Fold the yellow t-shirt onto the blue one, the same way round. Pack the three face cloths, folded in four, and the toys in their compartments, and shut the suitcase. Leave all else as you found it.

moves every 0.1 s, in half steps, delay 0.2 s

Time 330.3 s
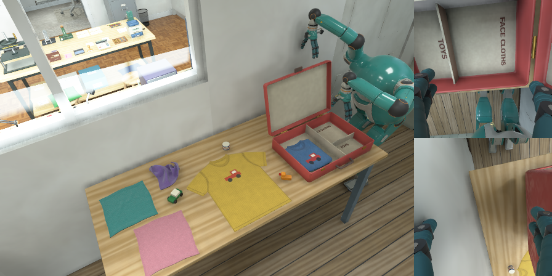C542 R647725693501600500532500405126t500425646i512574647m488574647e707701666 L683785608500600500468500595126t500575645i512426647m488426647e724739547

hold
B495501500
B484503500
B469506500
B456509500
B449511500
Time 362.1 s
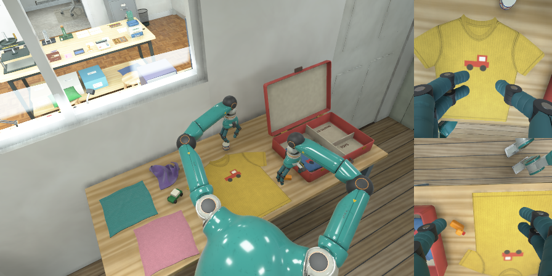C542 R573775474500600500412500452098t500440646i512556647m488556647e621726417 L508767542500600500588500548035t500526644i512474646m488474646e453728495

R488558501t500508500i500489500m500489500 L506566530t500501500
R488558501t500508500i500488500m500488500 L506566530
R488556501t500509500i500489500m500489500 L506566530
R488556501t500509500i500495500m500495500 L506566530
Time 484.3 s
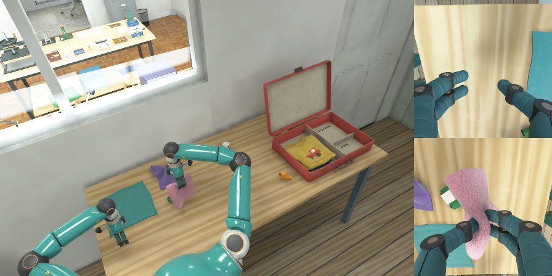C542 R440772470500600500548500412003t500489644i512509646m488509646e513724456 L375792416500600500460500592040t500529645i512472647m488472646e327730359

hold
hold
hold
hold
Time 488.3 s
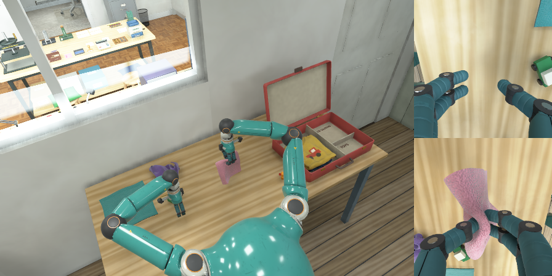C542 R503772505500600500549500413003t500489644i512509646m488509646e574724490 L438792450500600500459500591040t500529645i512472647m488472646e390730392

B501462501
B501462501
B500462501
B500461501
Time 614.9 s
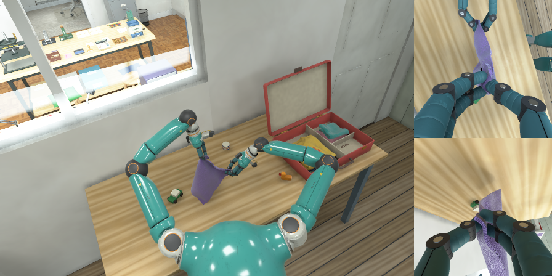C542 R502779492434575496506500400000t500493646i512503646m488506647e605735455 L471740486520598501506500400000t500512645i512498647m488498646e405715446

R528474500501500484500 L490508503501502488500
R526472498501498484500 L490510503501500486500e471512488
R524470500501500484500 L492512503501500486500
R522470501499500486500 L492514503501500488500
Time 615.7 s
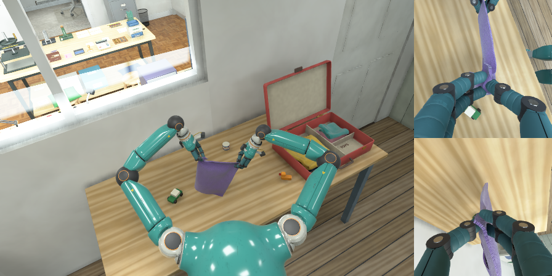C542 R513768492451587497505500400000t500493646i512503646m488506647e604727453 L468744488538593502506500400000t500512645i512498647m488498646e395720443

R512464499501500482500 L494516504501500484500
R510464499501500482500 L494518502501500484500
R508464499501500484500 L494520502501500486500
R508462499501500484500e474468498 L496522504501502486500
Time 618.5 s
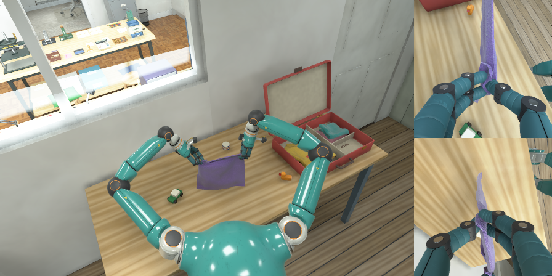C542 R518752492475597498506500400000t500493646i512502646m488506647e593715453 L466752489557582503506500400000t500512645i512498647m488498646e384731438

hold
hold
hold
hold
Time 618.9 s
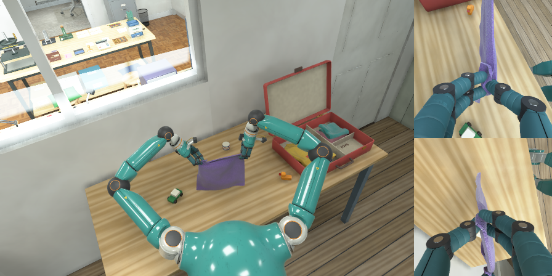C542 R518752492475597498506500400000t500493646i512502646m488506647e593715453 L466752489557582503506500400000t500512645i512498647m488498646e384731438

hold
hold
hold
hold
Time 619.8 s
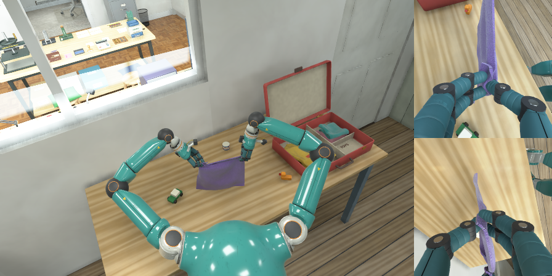C542 R518753486475597499506500400000t500493646i512502646m488506647e597715451 L467753484557582503506500400000t500512645i512498647m488498645e381730434

R501514460 L501514460
R502516464 L502514462
R502516466 L502516464
R502518468500500502500 L502518466500502498500
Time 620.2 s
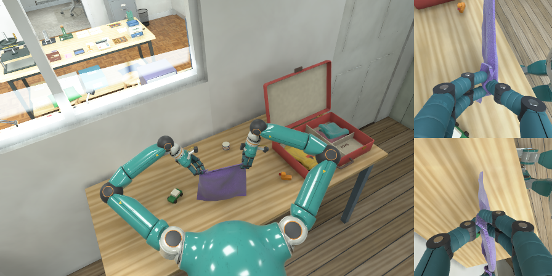C542 R519755478474597499505500400000t500493646i512502646m488506647e600715448 L467755475557582503506500400000t500512645i512498647m488498645e378730430

R500524468 L502522468
R502530470 L500530470
R502536472 L500536472
R501540480 L501540478
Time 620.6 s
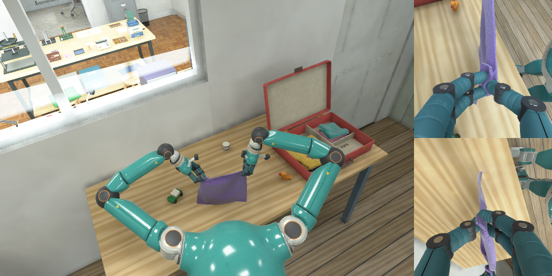C542 R519759470474596499505500400000t500493646i512502646m488506647e604716446 L468759467557582503505500400000t500512645i512498647m488498645e374731426

R501540488e506506498 L499540488
R500540500 L498540500
R499538512 L499540510e500508504
R499538520 L499540520e503506508
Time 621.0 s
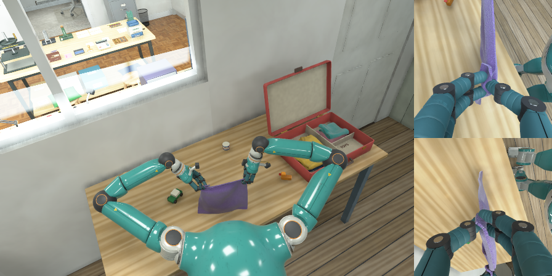C542 R519768466474596499505500400000t500493646i512502646m488506647e606718445 L468768463557582503505500400000t500512645i512498647m488498645e372733423

R500538524 L500538526
R500536526 L498536526
R500534526 L498534526
R500532528 L498532526
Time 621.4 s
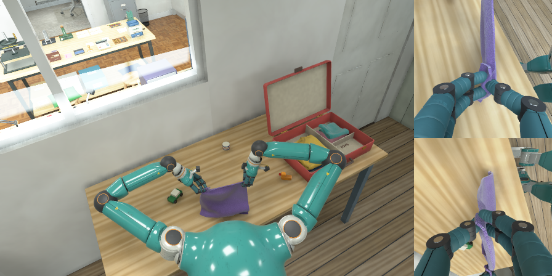C542 R519777469474596498505500400000t500493646i512502646m488506647e606721448 L468777466558582503505500400000t500512645i512498647m488498645e372736425

R498530530 L498530526
R498532530 L498530528
R500530530 L498530530
R500528532 L498530532
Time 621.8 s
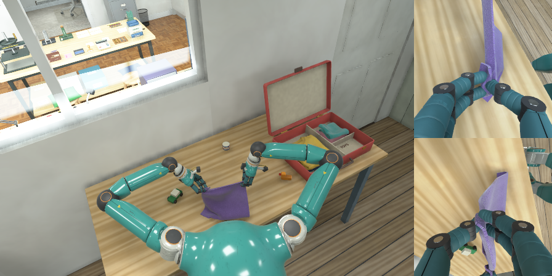C542 R519784475473596498506500400000t500493646i512502646m488506647e605725451 L467784472558582503505500400000t500512645i512498647m488498645e373739428

R500526530e489508513 L498528530
R499516518e492500507 L497518518
L498504506
hold
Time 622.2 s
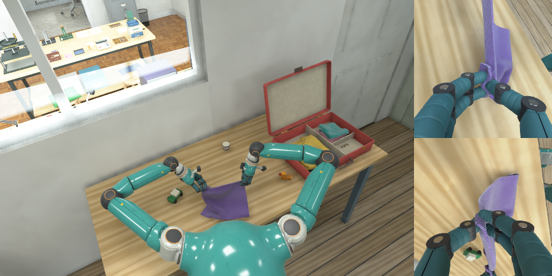C542 R518790482473596498506500400000t500493646i512502646m488506647e603728454 L467790479558582503505500400000t500512645i512498647m488498645e375742432

R502500500
hold
hold
hold
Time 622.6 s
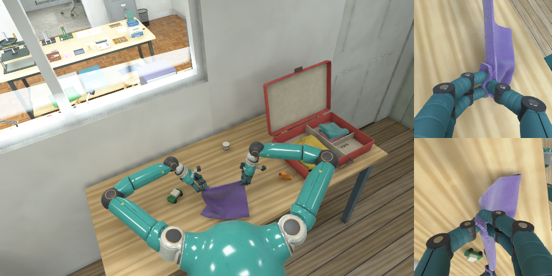C542 R518791483473596499505500400000t500493646i512502646m488506647e602728454 L467791480558582503505500400000t500512645i512498647m488498645e375742432

hold
R499512514500500498500 L499512514
R498524530 L498524530
R498528536 L498530536
R500526536 L498528534
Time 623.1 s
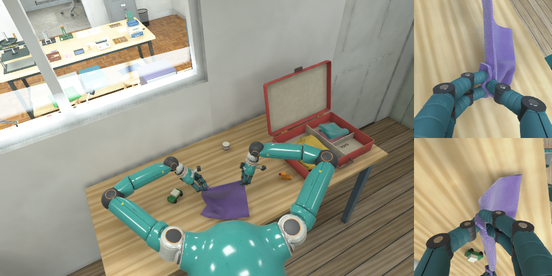C542 R518792484474596499505500400000t500493646i512502646m488506647e602728455 L467792481558582503505500400000t500512645i512498647m488498645e375743433

R500526534 L498526534
R498526534 L496528534
R498526534 L496528534
R498526534 L498528534
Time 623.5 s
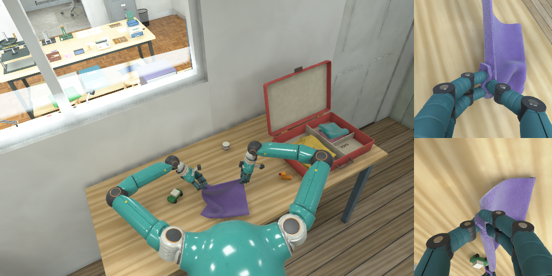C542 R518798492474597498505500400000t500493646i512502646m488506647e599732459 L467798489558582503505500400000t500512645i512498647m488498645e378747438

R500526534 L498526532
R500526534 L498526532e513508515
R500526534 L498526532500500502500
R500526534 L498524534
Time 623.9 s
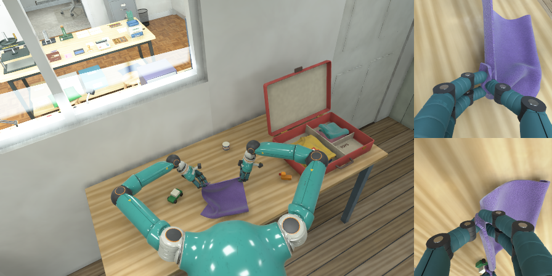C542 R517804500474597498506500400000t500493646i512502646m488506647e596736462 L466804497558582503505500400000t500512645i512498647m488498645e381751442

R498524534 L496524534
R498526534 L496526534
R500524534 L496526534
R500524536 L496526534
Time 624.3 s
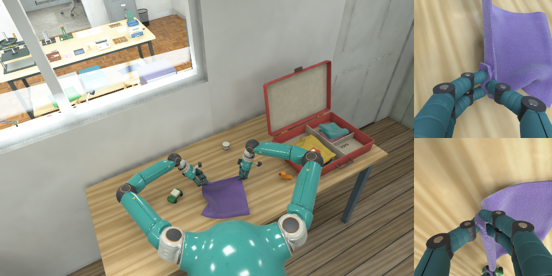C542 R517810507474596498505500400000t500493646i512502646m488506647e592740465 L466810504557582503505499400000t500512645i512498647m488498645e385754446

R498524536 L498524534
R500524536 L498524536
R500524534 L496524536
R498524536e473512512 L496524534
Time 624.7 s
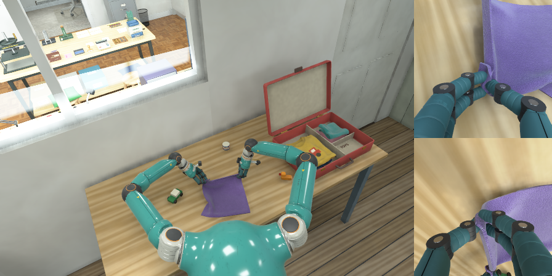C542 R516815515474596498505500400000t500493646i512502646m488506647e587744468 L465816512557582502505499400000t500512645i512498647m488498645e389758450

R498524536e473516512 L496524534
R500522536e473518512 L498524536
R500522536e473520510 L498524536
R500518536e473522510 L498522534
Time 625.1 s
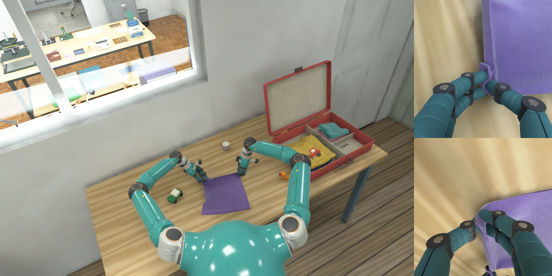C542 R516821523474596498505500400000t500493646i512502646m488506647e582748471 L465821520557582503505500400000t500512645i512498647m488498645e395763454

R499512520 L497514520
R500506506
hold
hold
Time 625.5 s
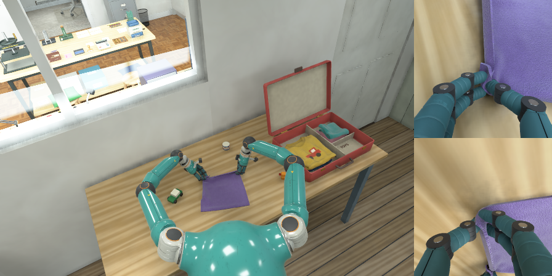C542 R515825530474596498505499400000t500493646i512502646m488506647e576753473 L465826527557582502505499400000t500512645i512498647m488498646e401766458

hold
hold
R502498504t500529481i500480488m500476486 L498500504i500524486m500520488
R502496506t500519488i500490493m500486491 L496500506t500481490i500513492m500510494
R503498508t500496497i500510499m500506497 L496500506t500501498i500491498m500490500
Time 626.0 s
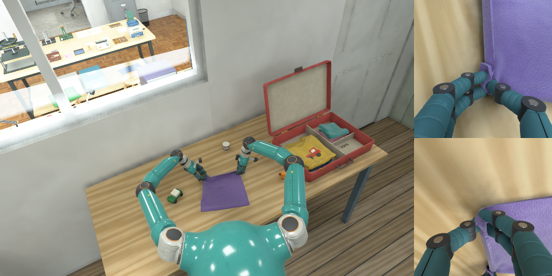C542 R515825530474596498505500400000t500493646i512502646m488506647e576753473 L464825527557582503505500400000t500512645i512498647m488498646e401766458

R503498508t500480500i500522501m500519500 L496498506t500515501i500477500m500478501
R504498506t500477501i500525501m500521500 L497498508t500518501i500476500m500475501
R502498504t500481501i500519501m500517501 L499496508502500500500t500516501i500479500
R500498506500500498500t500493500i500509500m500507500 L500498506t500506500i500491500m500492500
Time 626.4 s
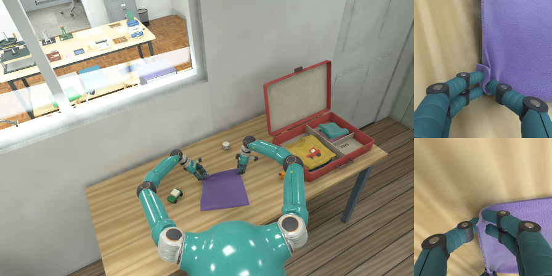C542 R516825531474596499505500400007t500488644i512511645m488512645e575753473 L464825528557582503505500400009t500516644i512489646m488489646e402766458

R500498506i500502500 L500498506i500498500
R501498508 L499498508
R502498506 L498498506
hold
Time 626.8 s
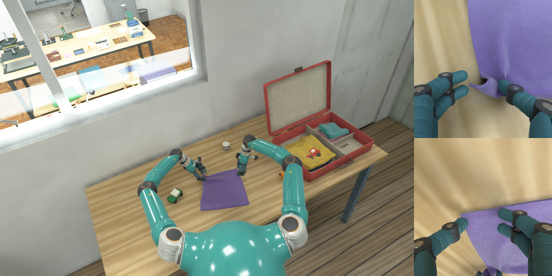C542 R517824533475597499505500400041t500470645i512528646m488528646e574753473 L463825530557582504505500400041t500530645i512471646m488472646e403767459

L500500502
R500500500
L500500500
hold
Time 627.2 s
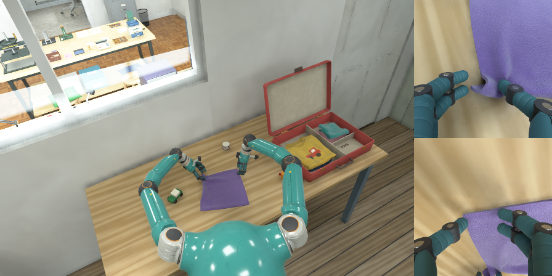C542 R517824533475597499505500400040t500471645i512528646m488528646e573753473 L463825531557582503505500400040t500529645i512472646m488472646e404767459

R500496502 L498494500500498502500
R508472505502500496500 L490470505499498512500
R516446507501500490500 L482444507497500522500
R516438505501500488500 L482436505498500524500
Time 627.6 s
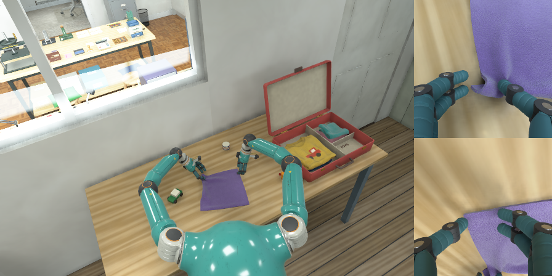C542 R517823534475597499505500400040t500471645i512528646m488528646e573753473 L463824531556583504506500400040t500529645i512472646m488472646e404766459

R510444501499500488500 L486442499498500524500
R506450496499500490500 L491448491500500524500e510444501
R503452486501500490500 L499450482499500522500
R504456474501500490500 L504454472497500522500
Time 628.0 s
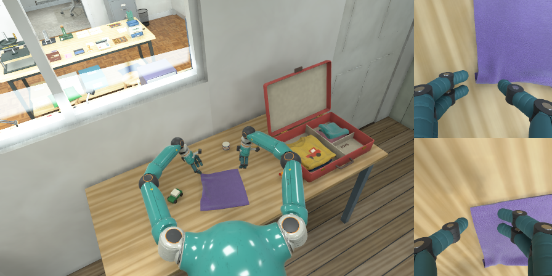C542 R520811535483599499505500400040t500471645i512528646m488528646e572746473 L459811531540592502506500400040t500529645i512472646m488472646e407756461

R506460464499500492500 L510458463497500522500
R505458454499500492500 L515458455499500522500
R504462444499500492500 L521462447499500522500
R504466436499500492500 L528464438497500520500
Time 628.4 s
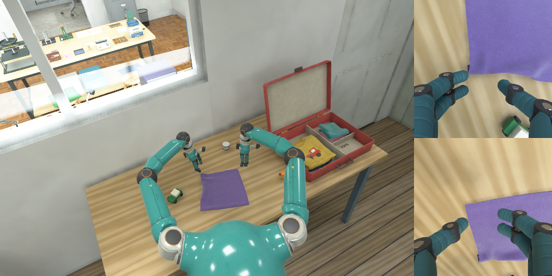C542 R522800527491600500505501400040t500471645i512528646m488528646e576736470 L460799523521598502506500400040t500529645i512472646m488472646e407742459

R503470428499500492500 L532466430497500520500
R499474418499500492500 L537474423497500522500
R497478418499500492500e525464476 L539480423499500520500e520460495
R499486448 L527488450499500512500
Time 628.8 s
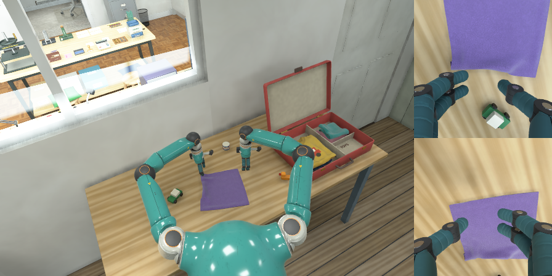C542 R522793510497600501506501400040t500471645i512528646m488528646e584728465 L467793507505600501506500400040t500529645i512472646m488472646e408734458

R499496482498500498500 L509494483
L500500500
hold
hold
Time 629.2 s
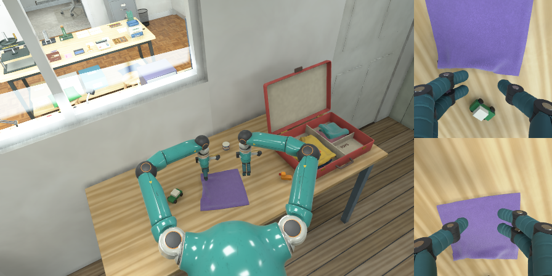C542 R522791504500600501505501400040t500471645i512528646m488528646e585725463 L470791501499600500507500400040t500529645i512472646m488472646e410730457

hold
R493502486500484500500t500497500i500504500m500504500 L499502514500486500500t500504500i500496500m500496500
R486504473500468500500 L496504530500470500500
R484504467500464500500 L496506534500464500500t500503500
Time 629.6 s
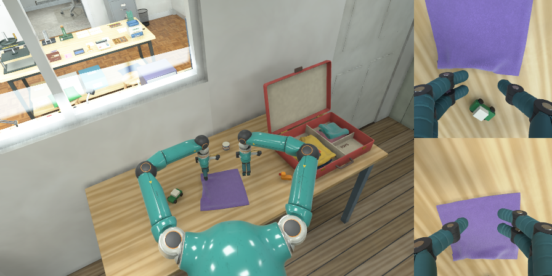C542 R522791502500600500510500401041t500470645i512529646m488529646e585725463 L470791502500600500511500401042t500530645i512471646m488471646e411730457

R482506467500464500500 L498506532500464500500
R480508469500464500500 L500508532500464500500
R480510471500464500500 L500512532502464500500
R480512473500464500500 L500514530502464500500
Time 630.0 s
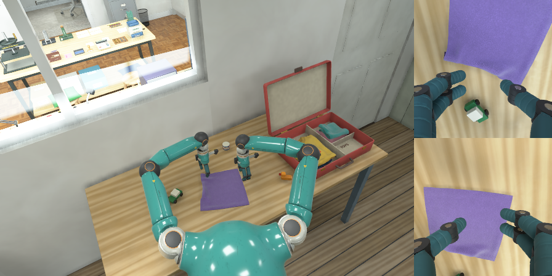C542 R519792496500600500534500406047t500468645i512532646m488531646e586726463 L469792508500600499534500406047t500533645i512468646m488468646e414731459

R480514473500464500500 L502514528500464500500
R480516475500464500500 L506516528500466500500
R479518477500464500500 L508518526502466500500
R479518479500464498500e486504507 L508518524502464500500
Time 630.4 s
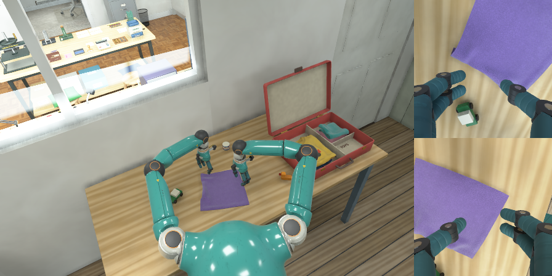C542 R514795490500600501559501419047t500468645i512532646m488532646e585727464 L470795515500600499559499419048t500533645i512468646m488468646e418734461

R477518481500464498500e482502507 L507518522502464500500e524504506
R475518482500464500500 L511518521500464500500
R475520484498464500500 L513518519500464500500
R477524487498464500500 L513524517502466500500
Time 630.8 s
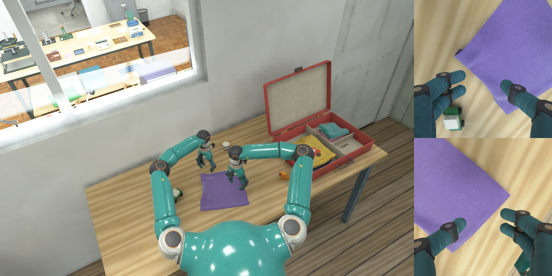C542 R509799485500600501579500439047t500468645i512532646m488532646e581728466 L471799520500600500579500438048t500533645i512468646m488468646e423736463

R475526488500464500500 L513526517502466500500
R473530488500464500500 L515530517500464500500
R473534488500464500500 L519534517500464500500
R473538490500466500500 L519538517502464500500
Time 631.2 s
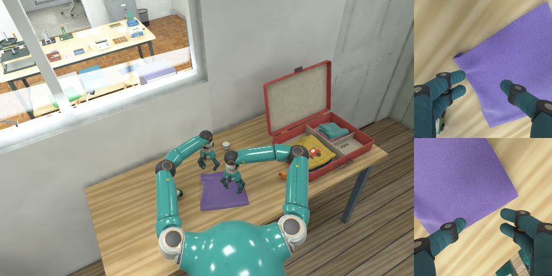C542 R504804482500600500593500463047t500468645i512532646m488532646e577732468 L475805524500600500592500462048t500533645i512468646m488468646e429739465

R473542490500466500500 L519542517502464500500
R473546492500464500500 L519544517500464500500
R474546494502464500500e471522510 L521546515500464500500
R472548494502464500500 L523550515502464500500
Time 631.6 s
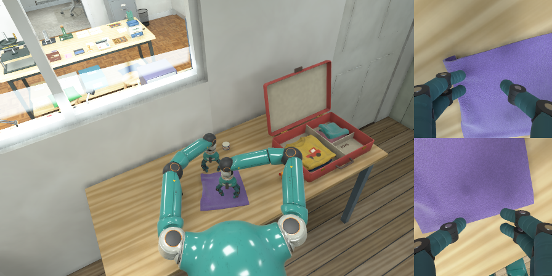C542 R497815480500600500600500493047t500468645i512532646m488532646e570739472 L479815529500600500600500493048t500533645i512468646m488468646e439747467

R474546496500466500500 L523546513502468500500
R484530497500480500500 L515528509500480500500
R496510498500494500500
hold
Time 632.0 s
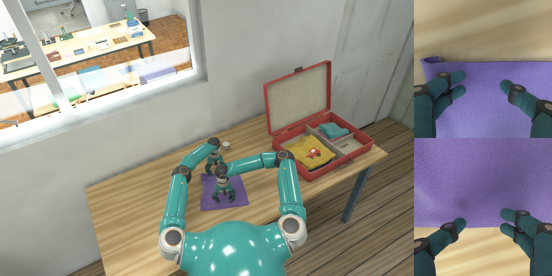C542 R492823478500600500599500515047t500468645i512532646m488532646e564743473 L484823531500600500599500514048t500533645i512468646m488468646e445753468

hold
R500500500 L500502500
R500508500 L498510500
R498518500 L498518500
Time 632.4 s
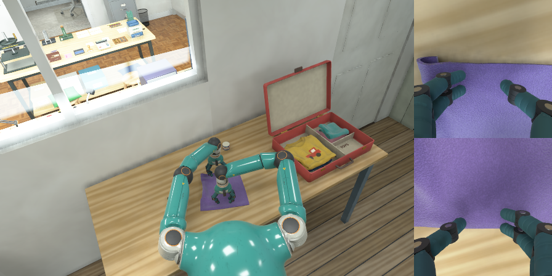C542 R492824478500600500599500516047t500468645i512532646m488532646e564744474 L484824531500600500599500516048t500533645i512468646m488468646e447754468

R498522502 L498522500
R498522502 L498520500502500500500
R500516500 L500514500
R500508500 L500510500
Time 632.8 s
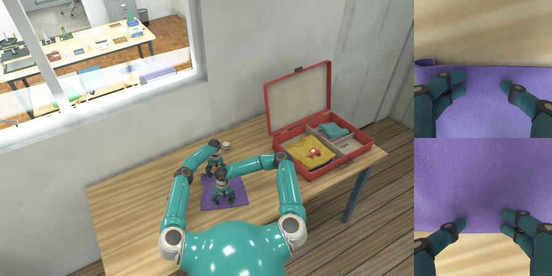C542 R492827479500600500599500516047t500468645i512532646m488532646e563746474 L483828531500600500599500516048t500533645i512468646m488468646e447756468

R500508500
R500508500
Rt500499501i500500501 L500508500
Lt500501501i500500501m500500501
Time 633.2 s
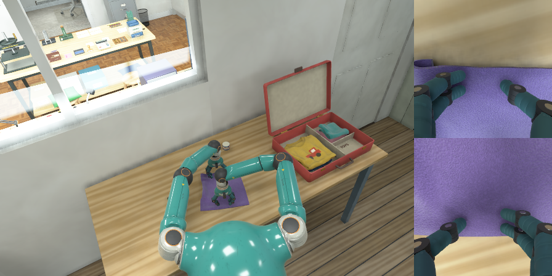C542 R491829478500600500599500516047t500468645i512532646m488532646e563747474 L483828531500600501599500516047t500533645i512468646m488468646e446756468

Rm500500501
hold
Rt500498500
Ri500499500
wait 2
Rt500504500i500495500m500495500 L500508500t500495500i500505500m500505500
L500506500
R500506500t500505500i500495500m500495500 Lt500495500i500505500m500505500
Rt500505500i500495500m500495500 Lt500494500i500506500m500505500
Rt500505500i500495500m500495500 Lm500505500
Rt500505500i500495500m500495500 Lt500494500i500505500m500505500
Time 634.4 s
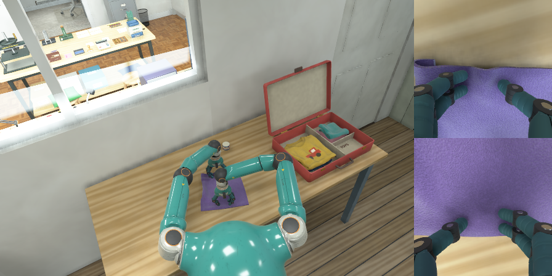C542 R491829478500600500599500516041t500470645i512528647m488529647e563747474 L483828531500600501599500516040t500529646i512471647m488471647e446756468

Rt500505500i500495500m500495500 Lt500494500i500505500m500505500
Rt500505500i500495500m500495500 Lt500494500i500505500m500505500
Rt500505500i500495500m500495500 L498508500t500494500i500505500m500505500
Rt500505500i500495500m500496500 Lt500494500i500505500m500505500
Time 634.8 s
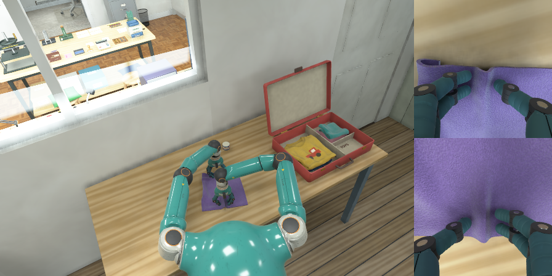C542 R491829478500600500599500516031t500476645i512524647m488524646e563747474 L484828531500600501599500516029t500523646i512477647m488476647e446756468

Rt500505500i500495500m500496500 Lt500494500i500505500m500505500
Rt500505500i500495500m500496500 Lt500494500i500505500m500505500
Rt500505500i500495500m500496500 Lt500494500i500505500m500505500
Rt500505500i500495500m500496500 Lt500495500i500505500m500505500
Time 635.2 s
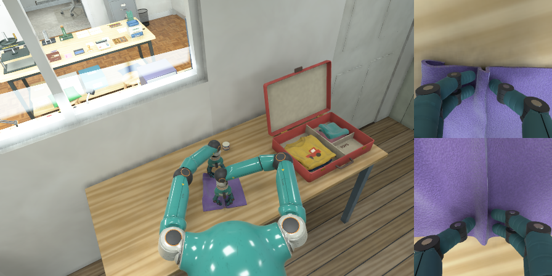C542 R491829478500600500599500516020t500481645i512518646m488520646e563747474 L483828531500600501599500516017t500516646i512482647m488482647e446756468

Rt500505500i500495500m500496500 Lt500495500i500505500m500505500
Rt500505500i500495500 Lt500494500i500505500m500505500
R502508502t500505500i500495500m500496500 Lt500494500i500505500m500505500
Rt500505500i500495500 L498508500t500500499i500506499m500506499
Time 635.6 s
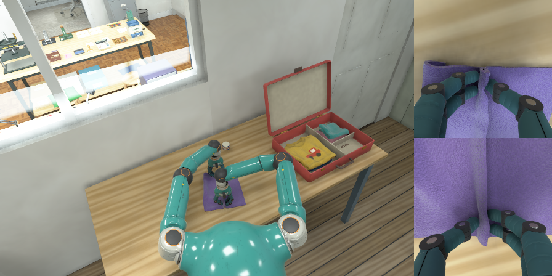C542 R491829478500600500599500516010t500487645i512513646m488515646e563747474 L483828531500600501599500516007t500511646i512487647m488486647e446756468

Rt500505500i500495500m500496501 L498508500i500507499m500507499
R502506500t500500499i500494500m500496501 Lt500500499i500507499m500507499
Rt500499499i500499499m500495500 Li500507499m500507499
Rm500494499 Li500502499m500502499
